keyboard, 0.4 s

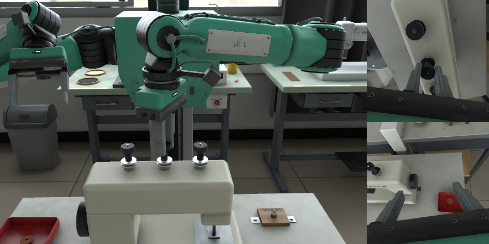R -304 236 676, 14 70 -70, -98 0 -20, 90. L -38 296 584, 0 100 0, -41 0 -91, 23. Base. Camera 576, 0 39 92, 100 0 0

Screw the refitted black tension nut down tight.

L> e47 x11
